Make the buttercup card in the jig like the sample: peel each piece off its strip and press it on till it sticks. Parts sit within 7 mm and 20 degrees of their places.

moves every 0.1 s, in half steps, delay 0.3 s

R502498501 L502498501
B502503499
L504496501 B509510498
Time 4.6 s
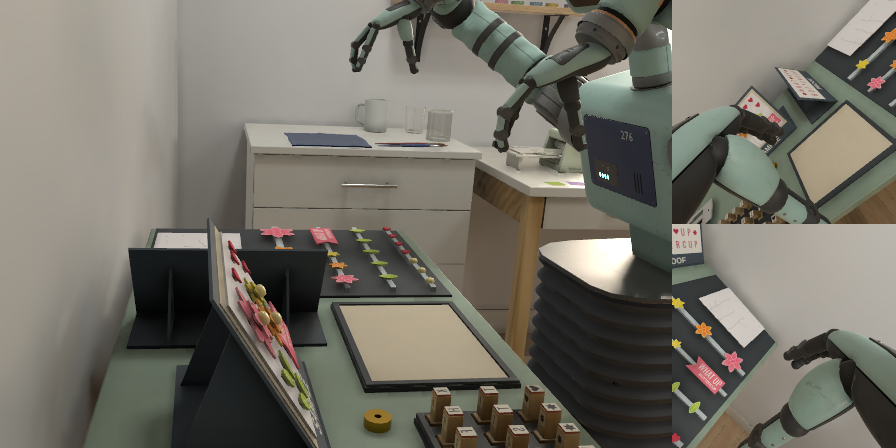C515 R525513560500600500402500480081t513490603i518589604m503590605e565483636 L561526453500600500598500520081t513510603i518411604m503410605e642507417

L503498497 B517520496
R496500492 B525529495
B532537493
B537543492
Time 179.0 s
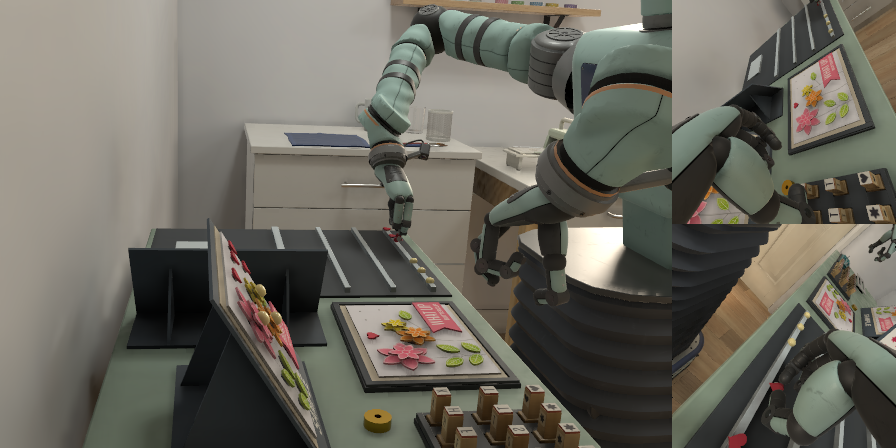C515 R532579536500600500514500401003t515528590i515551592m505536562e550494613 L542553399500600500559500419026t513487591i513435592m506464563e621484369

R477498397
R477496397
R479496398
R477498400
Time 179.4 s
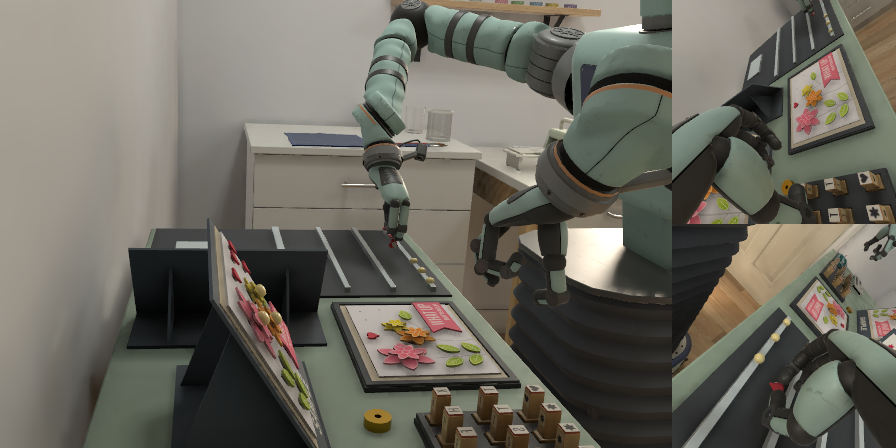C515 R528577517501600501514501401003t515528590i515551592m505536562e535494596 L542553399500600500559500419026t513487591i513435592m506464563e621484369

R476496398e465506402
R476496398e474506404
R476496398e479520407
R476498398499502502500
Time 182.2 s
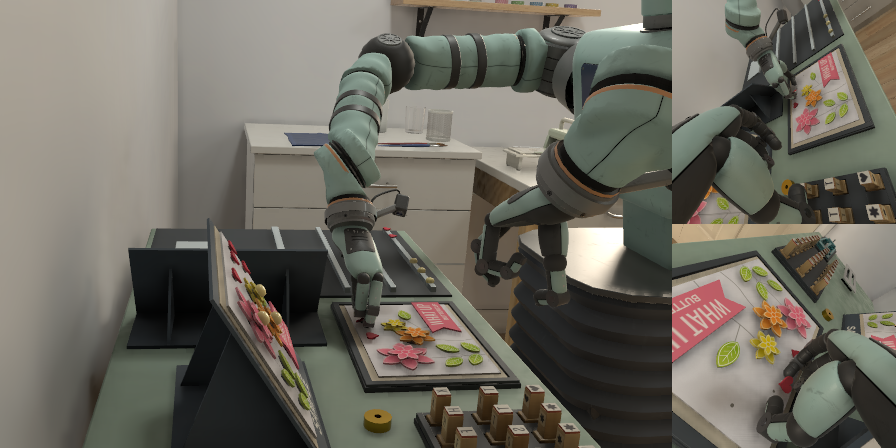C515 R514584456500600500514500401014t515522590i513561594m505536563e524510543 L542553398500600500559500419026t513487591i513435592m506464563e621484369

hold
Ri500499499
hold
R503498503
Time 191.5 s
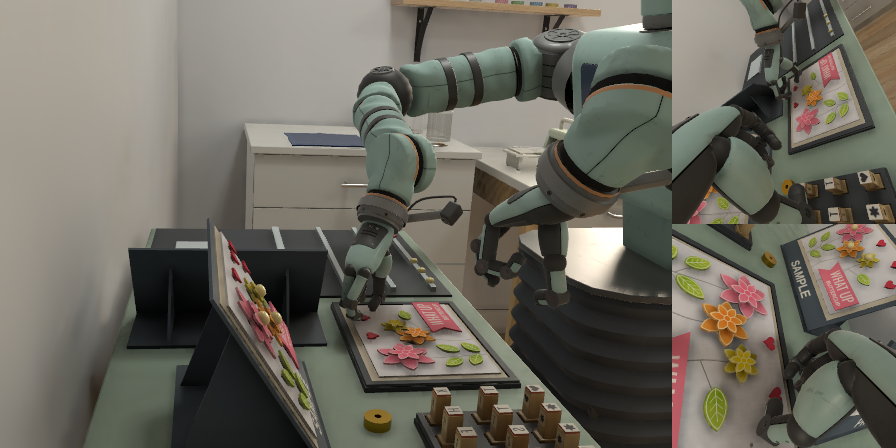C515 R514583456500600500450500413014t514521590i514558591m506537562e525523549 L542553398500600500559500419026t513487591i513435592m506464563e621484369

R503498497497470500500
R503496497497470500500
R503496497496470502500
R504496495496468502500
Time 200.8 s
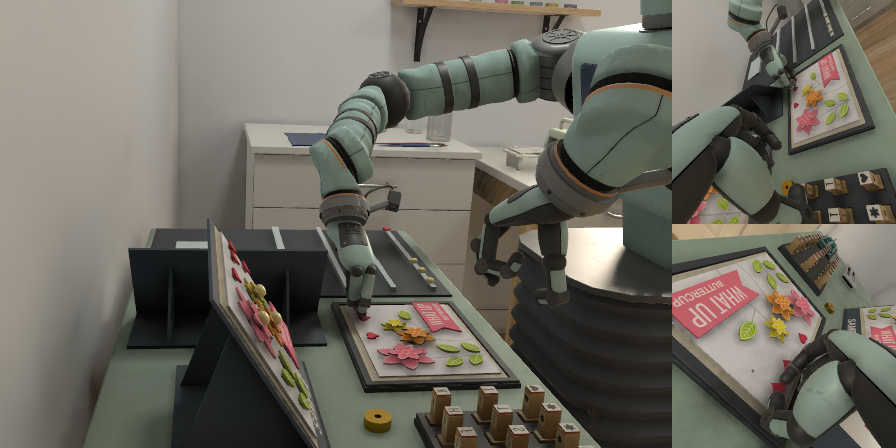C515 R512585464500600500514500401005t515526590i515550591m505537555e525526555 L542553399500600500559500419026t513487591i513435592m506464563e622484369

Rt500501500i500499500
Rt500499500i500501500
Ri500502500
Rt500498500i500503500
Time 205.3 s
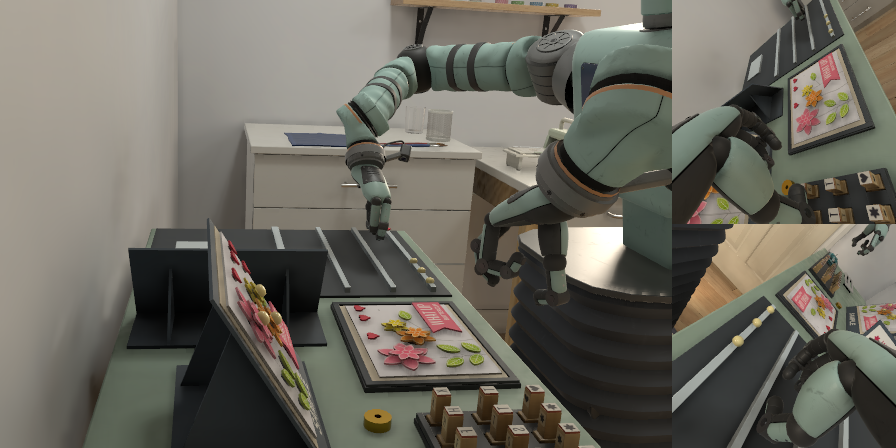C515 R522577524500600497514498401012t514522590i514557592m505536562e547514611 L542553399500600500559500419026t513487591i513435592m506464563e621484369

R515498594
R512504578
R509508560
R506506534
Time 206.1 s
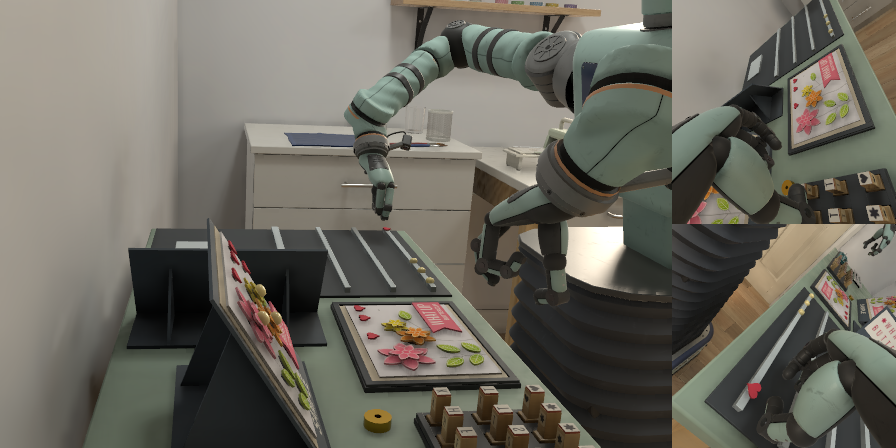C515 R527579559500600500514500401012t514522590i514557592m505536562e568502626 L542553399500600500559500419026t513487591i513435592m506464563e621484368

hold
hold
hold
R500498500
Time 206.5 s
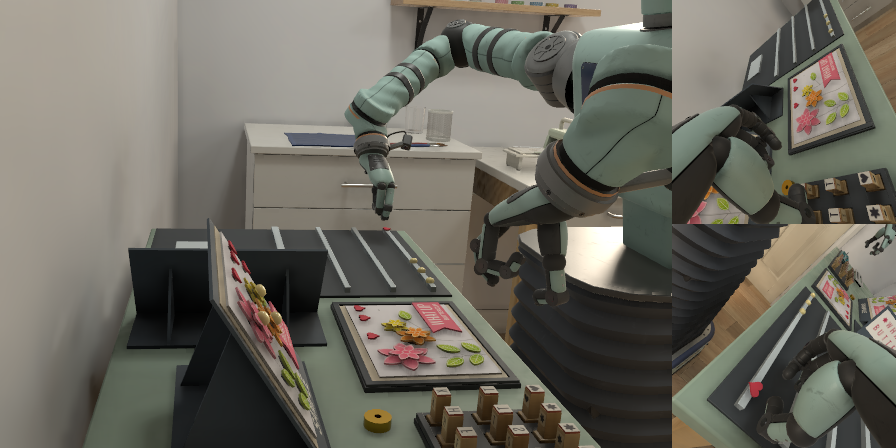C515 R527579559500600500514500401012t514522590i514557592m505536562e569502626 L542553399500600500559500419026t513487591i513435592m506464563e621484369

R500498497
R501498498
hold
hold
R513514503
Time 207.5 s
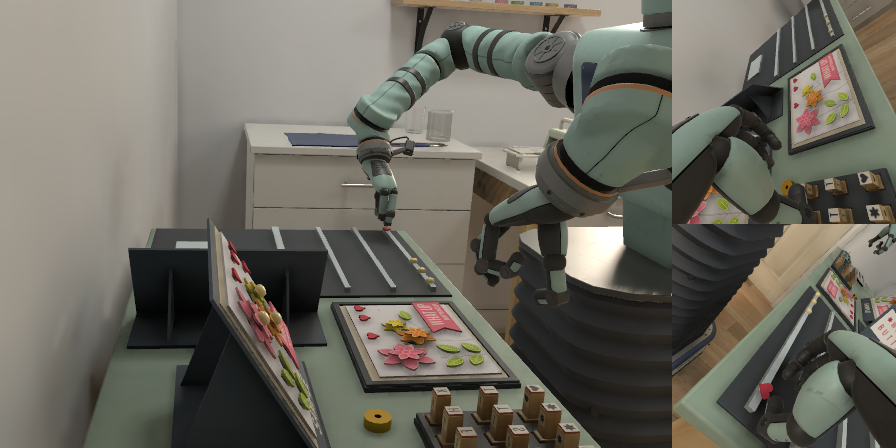C515 R529582559500600500514500401012t514522590i514557592m505536562e569503626 L542553399500600500559500419026t513487591i513435592m506464563e621484369

hold
hold
R502498501t500502500i500498500
Rt500505500i500496500
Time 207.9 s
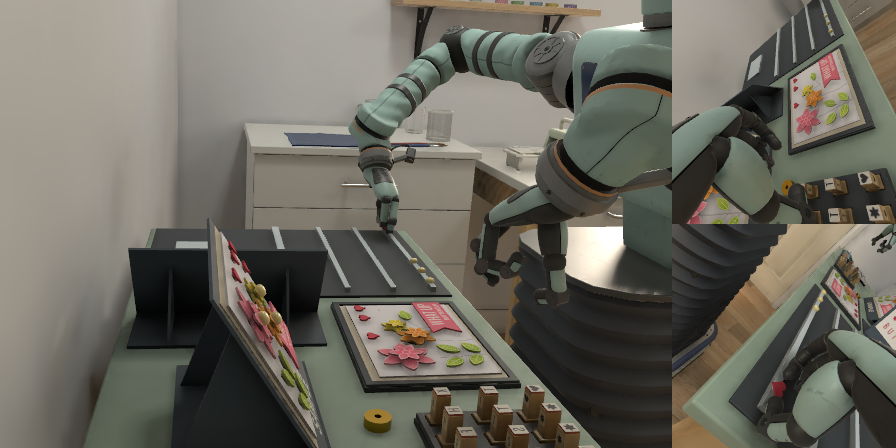C515 R529585560500600500514500401012t514522590i514557591m505536562e569504626 L542553399500600500559500419026t513487591i513435592m506464563e621484369

Ri500496500
Ri500496500
Rt500501500
Rt500499499i500499499
Rt500500499i500499499m500500498
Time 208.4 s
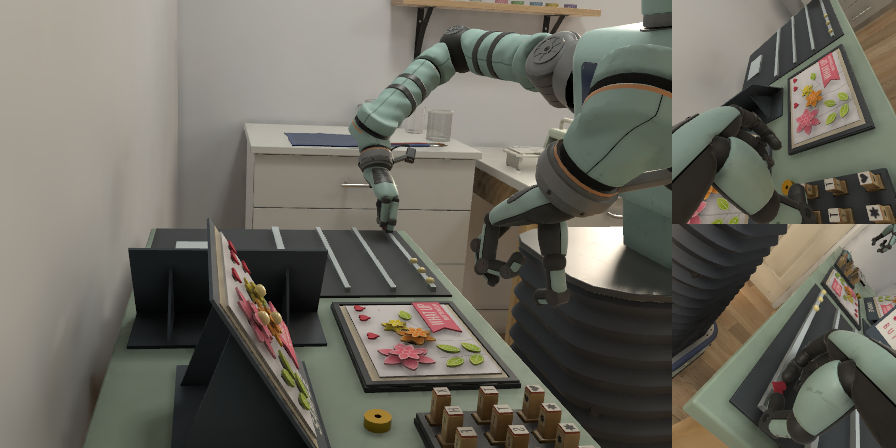C515 R529585560500600500514500401007t515526590i515553591m505536562e569504626 L542553399500600500559500419026t513487591i513435592m506464563e621484369

Rt500499500m500500497
Rt500501500i500498500
Rm500500497
hold
R502492501t500502500
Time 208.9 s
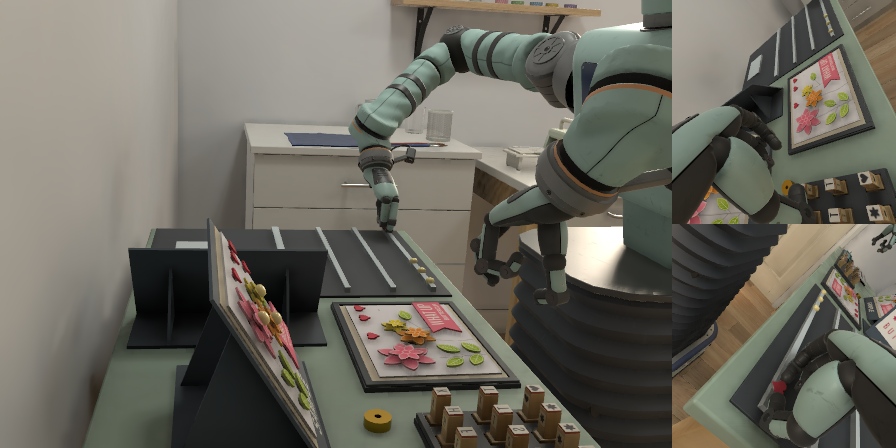C515 R529585560500600500514500401006t514525590i515552591m505537559e569504626 L542553399500600500559500419026t513487591i513435592m506464563e621484369

R502486501
R502474501i500498500
R502468501
R503476500t500501500
Ri500501501m500500505
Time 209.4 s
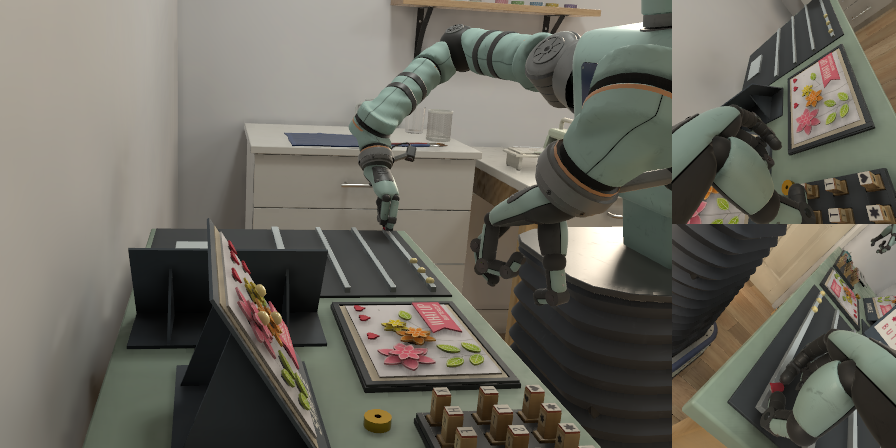C515 R529584560500600500514500401004t515527590i515551591m505537557e569504626 L542553399500600500559500419026t513487591i513435592m506464563e621484369

hold
hold
R497490500t500494500i499506500
R493484499t500494501i499506500
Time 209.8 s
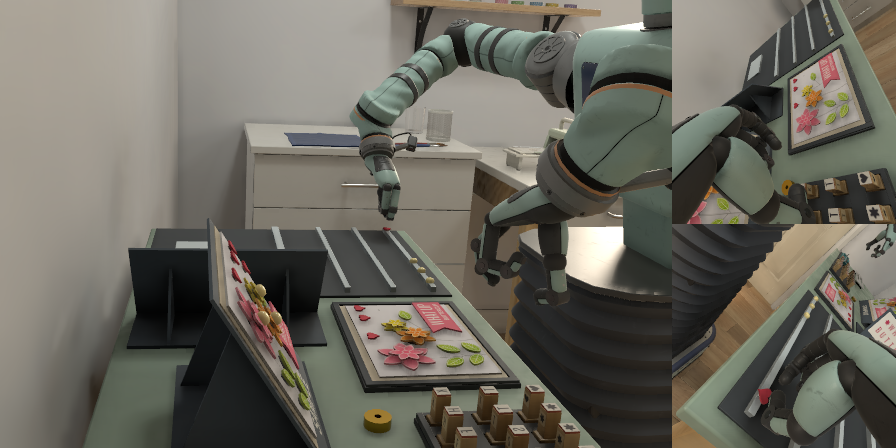C515 R530579560500600500514500401002t515528590i515549591m505536558e570501626 L542553399500600500559500419026t513487591i513435592m506464563e621484369

R490492499
R491504498t500498500
R494506498
hold
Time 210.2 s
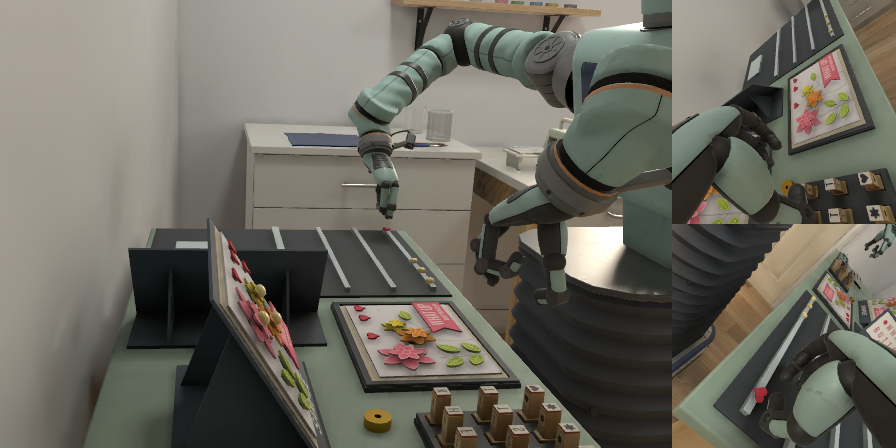C515 R528578560500600500514500401009t515524590i515555592m505536562e570501626 L542553399500600500559500419026t513487591i513435592m506464563e621484369

R502498501
hold
hold
hold
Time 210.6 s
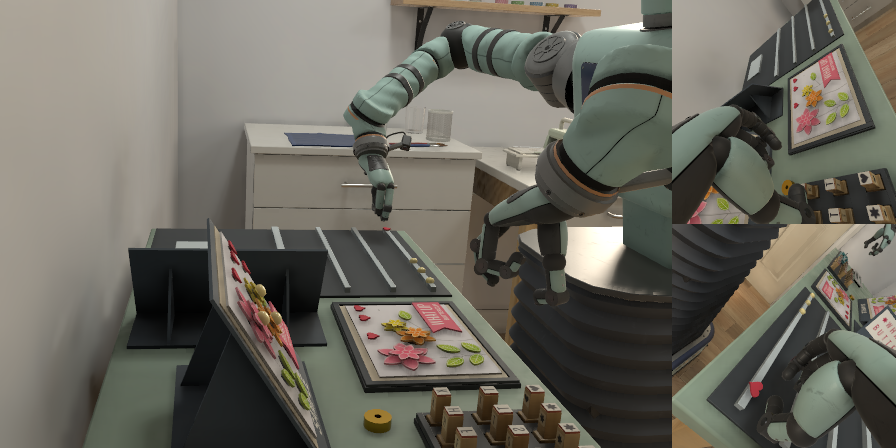C515 R527579559500600500514500401011t515522590i514556592m505536562e568502626 L542553399500600500559500419026t513487591i513435592m506464563e621484369

R512512502
R519526503
R514524502502502501500
R507518501
hold
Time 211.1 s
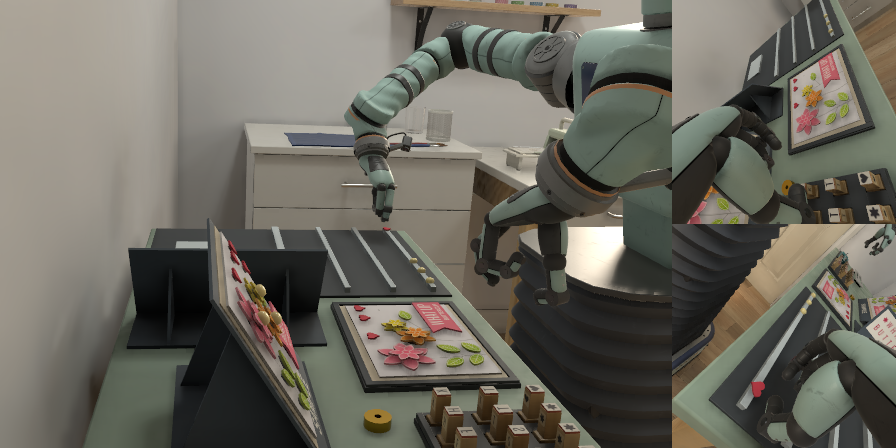C515 R528580559500600500514500401011t515522590i514556592m505536562e569503626 L542553399500600500559500419026t513487591i513435592m506464563e621484369

hold
hold
R502500501i500501500
hold
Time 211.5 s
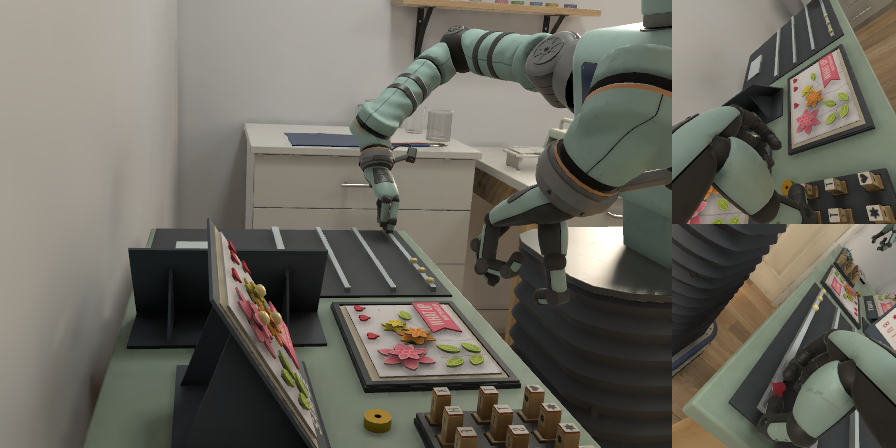C515 R529585560500600500513500401011t515522590i514556592m505536562e569504626 L542553399500600500559500419026t513487591i513435592m506464563e621484369

hold
Rt500502500i500498500
Rt500505500i500496500
hold
Ri500496501
Rt500498500i500500501
Rt500500499i500499499m500500499
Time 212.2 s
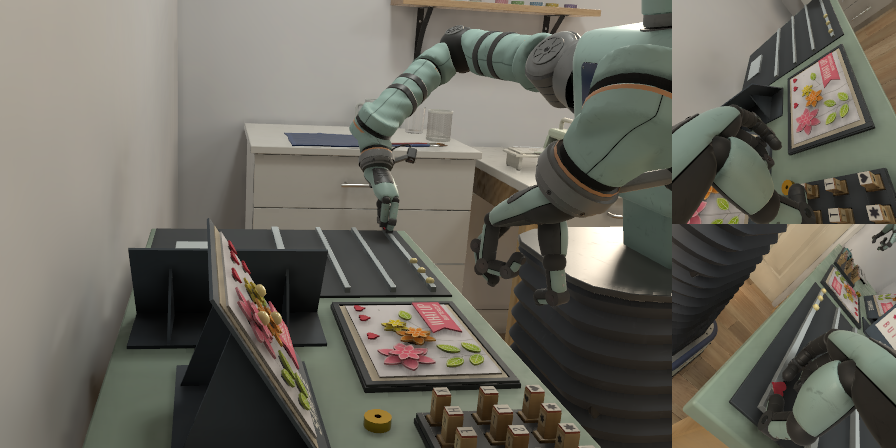C515 R529585560500600500513500401008t515525590i515554591m505536562e569504626 L542553399500600500559500419026t513487591i513435592m506464563e621484368

Rt500501499i500498499m500500497
Rt500503499i500497499
Rm500500497
Rm500500497
Ri500499500
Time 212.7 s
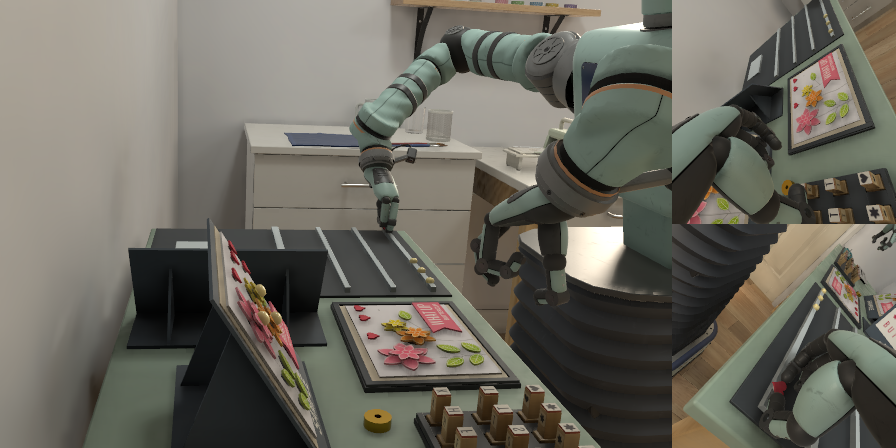C515 R529585560500600500513500401006t515526590i515552591m505536560e569505626 L542553399500600500559500419026t513487591i513435592m506464563e621484368

R500492500
R500486500
R502474501i500498500
R503468500
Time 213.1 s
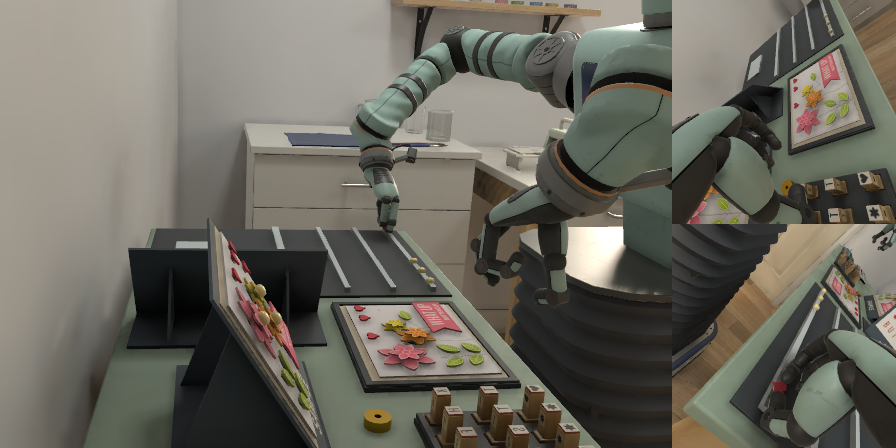C515 R529584560500600501513500401004t515527590i515551591m505537557e569504626 L542553399500600500559500419026t513487591i513435592m506464563e621484369

R503476500
Rt500502500
hold
Ri500498499
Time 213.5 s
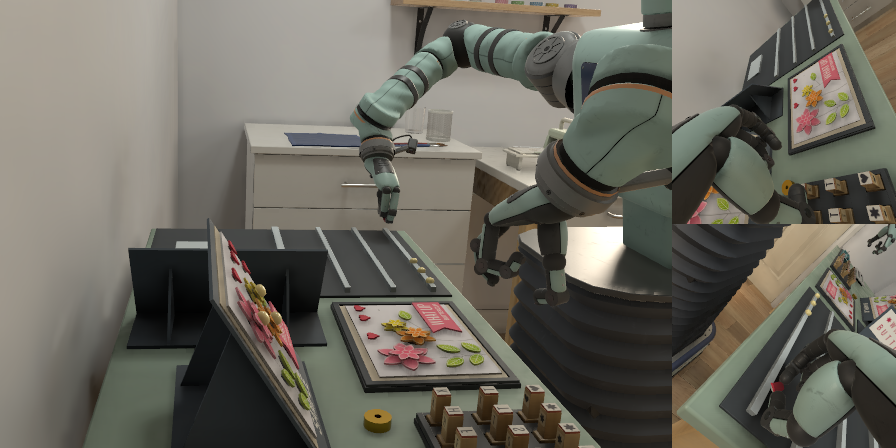C515 R529580560500600501513501401004t514527590i515551591m505536557e570502626 L542553399500600500559500419026t513487591i513435592m506464563e621484369

R503498497
R500490479
R495484456
R493488428e454524480
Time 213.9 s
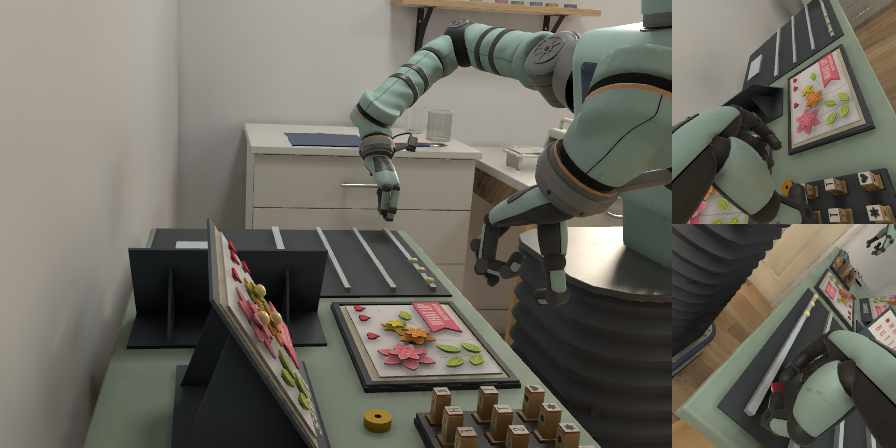C515 R529579560500600501513501401004t514527590i515551592m505536557e570501626 L542553399500600500559500419026t513487591i513435592m506464563e621484368

R491494406e435532468
R489496396499498502500
R489496396
R489494396
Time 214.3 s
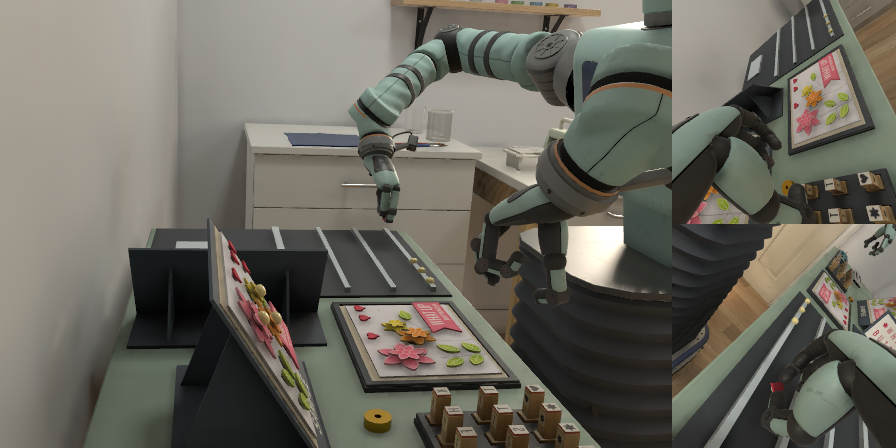C515 R528577548500600501513501401004t514527590i515551592m505536557e565504624 L542553399500600500559500419026t513487591i513435592m506464563e621483368

R490496397t501503499i501497498
R490498397
R489498396
R489496396m500501499e440518413
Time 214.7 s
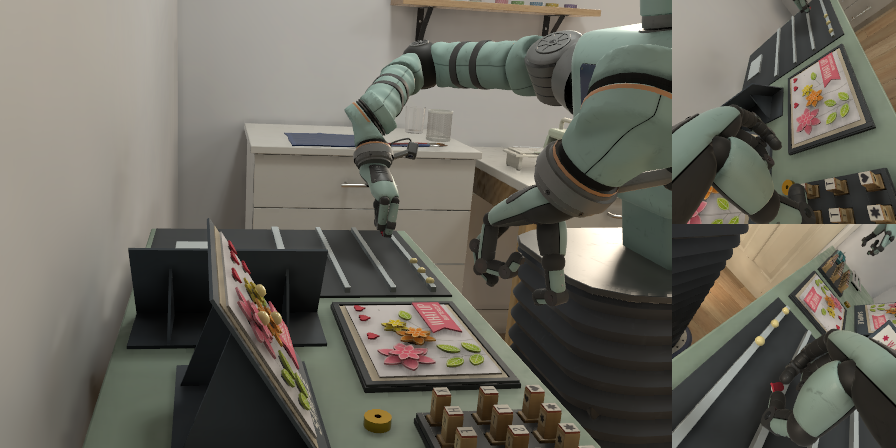C515 R525577524500600501514501401004t514527590i515551592m505536557e549513613 L542553399500600500559500419026t513487591i513435592m506464563e621484369

R489496396t500504499i500496499e446512409
R489498396m500501498
R489498399
R489498399t501503499m500500499
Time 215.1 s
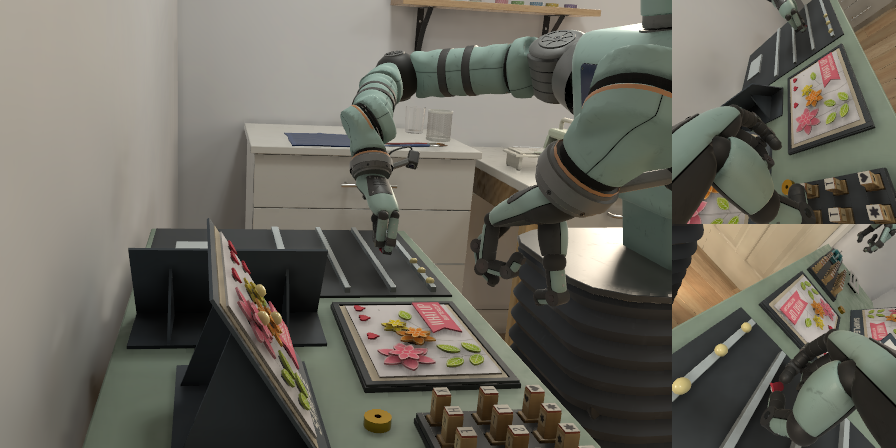C515 R523577501500600501514501401004t515527590i516550591m505537556e534518596 L542553399500600500559500419026t513487591i513435592m506464563e621484369

R490500400t501502499i501497498
R490506413i501498498m500499501
R492516433t500501499i500498499m500499502
R495526462497498500500i500499499m500499503
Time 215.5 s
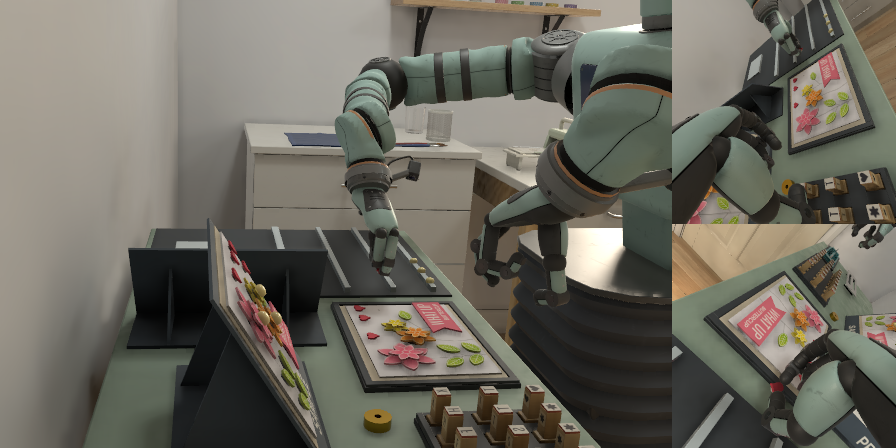C515 R520578478500600501514501401004t515527591i515550592m505538555e526520574 L542553398500600500559500419026t513487591i513435592m506464563e621484369

R498530487t500502499i500498499m500500503
R500524500
R500516503t500503499m500501500
Ri500497499m500500499
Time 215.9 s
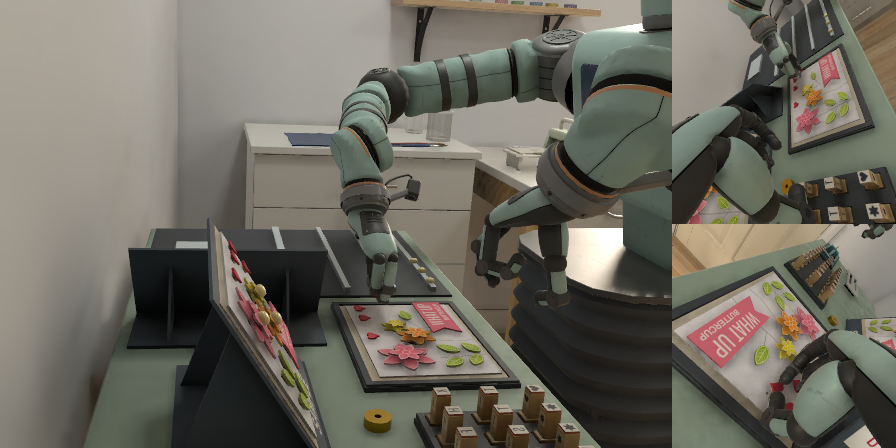C515 R519582465500600500515500401004t515527590i515550591m505536557e525524559 L542553398500600500559500419026t513487591i513435592m506464563e622484369

Rm500500498
Rt501504499i501496499m500500498
Rm500500498
Rt500503499i500497499
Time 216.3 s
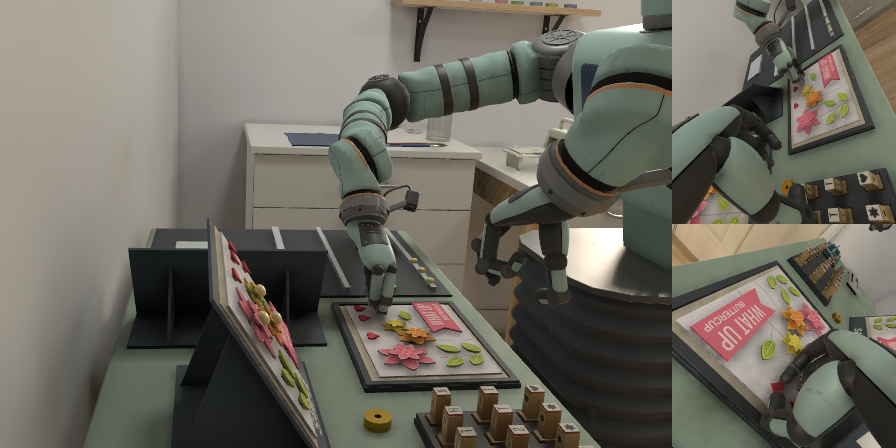C515 R519585465500600500515500401004t515527590i515550591m505537558e525527558 L542553399500600500559500419026t513487591i513435592m506464563e622484369

Rt500501500i500499500m500500501
Rt500499500i500501500
Rt500499500i500502500
Rt500498500i500503500
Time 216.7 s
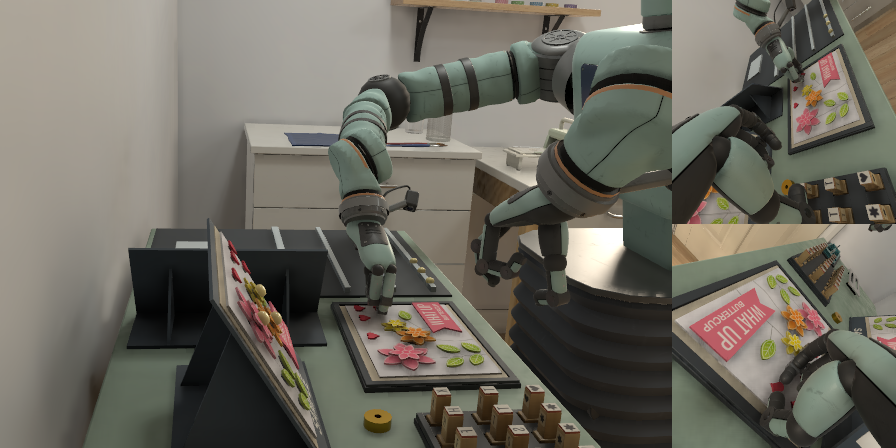C515 R518585465500600500515500401004t515526590i515550591m505537555e525527558 L542553398500600500559500419026t513487591i513435592m506464563e621484369

Rt499497501i499503500
Rt499496501i499503500
hold
Rt500497500
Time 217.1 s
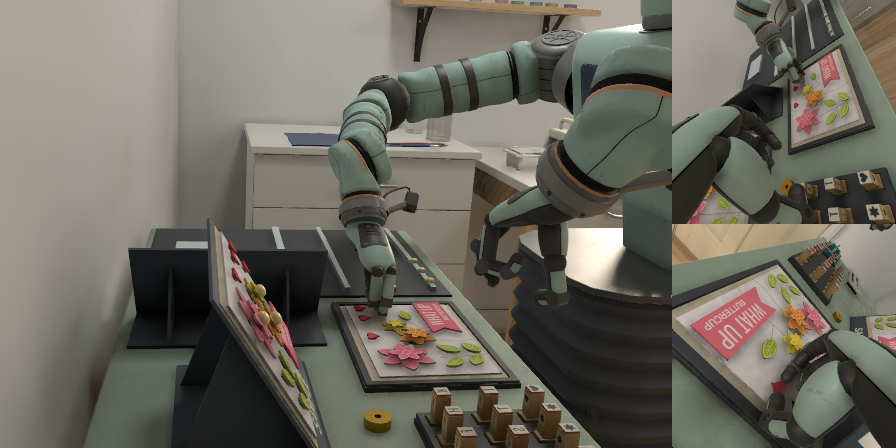C515 R518585465500600500515500401007t515525590i515552591m505537557e525527558 L542553398500600500559500419026t513487591i513435592m506464563e621484369

Rt500497500i500501500
hold
R503490503t500499501i500501501
R503482500t500501501i499502502m500500506
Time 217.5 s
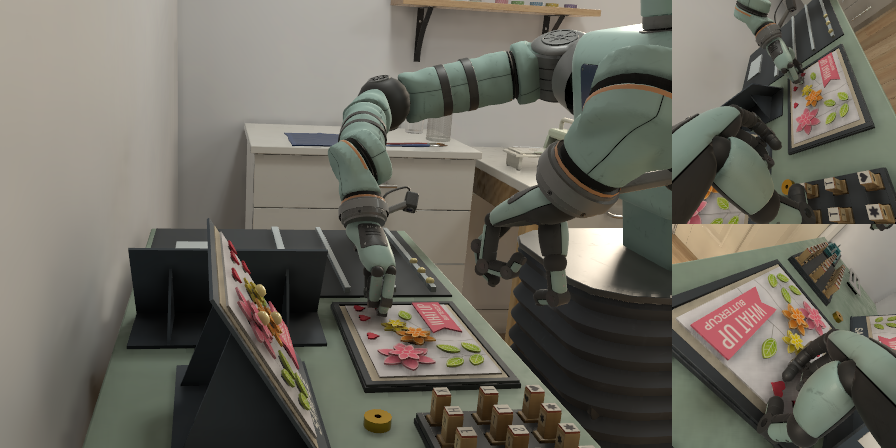C515 R518585465500600500515500401012t514521590i515554591m505537557e525527558 L542553398500600500559500419026t513487591i513435592m506464563e621484369

R508482488493500499500t500501500i500500501m500500505
R511488481486500498500t500502500i500501500m500500504
R509494486
hold
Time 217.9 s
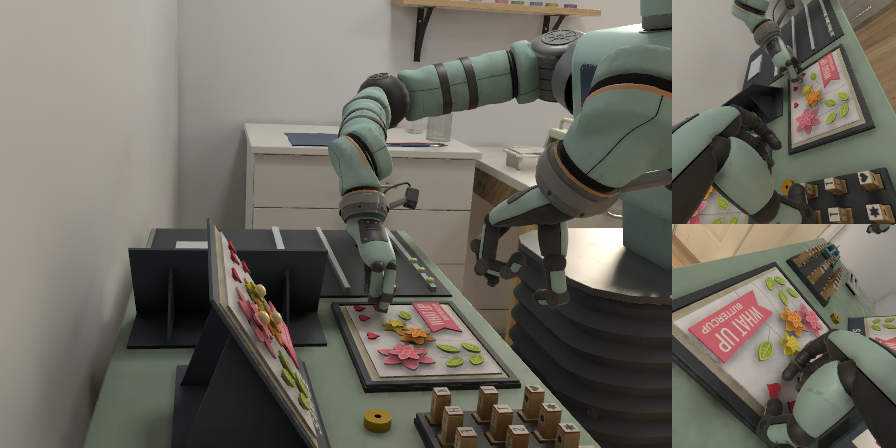C515 R519583464500600498515498401012t514521591i514556592m505537561e525527558 L542553398500600500559500419026t513487591i513435592m506464563e622484369

R502498501
hold
hold
hold
hold
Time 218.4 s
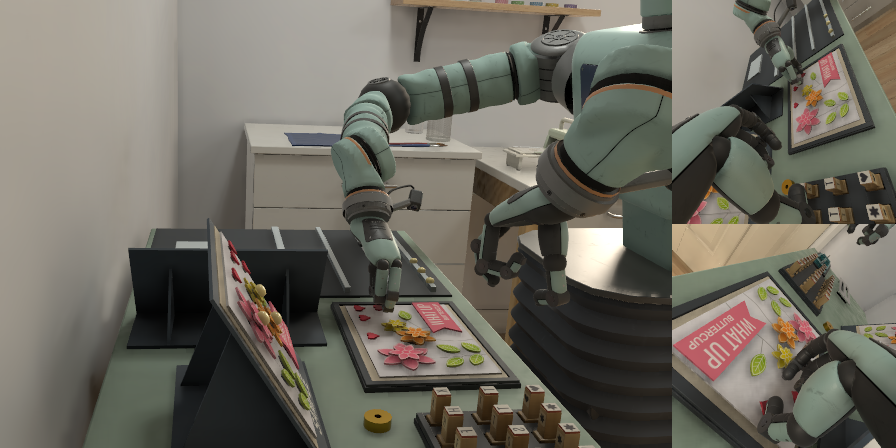C515 R520583462501600494515494401012t514522591i515556592m505537562e525528558 L542553398500600500559500419026t513487591i513435592m506464563e622484369

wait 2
R503502503
R503506503
R503506503
R503504503
R502504501
hold
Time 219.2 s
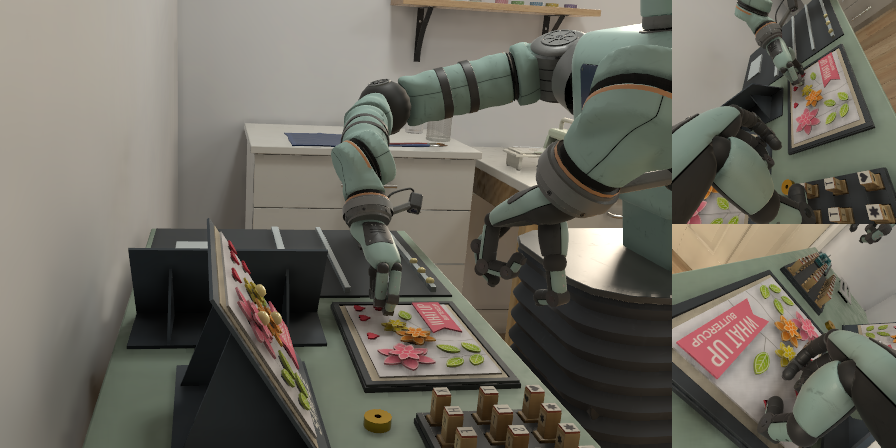C515 R520584462501600494515494401011t514522591i515556592m505537562e526529558 L542553398500600500559500419026t513487591i513435592m506464563e622484369

R502502501
hold
R502500501t501499501
R502486501
R503468503
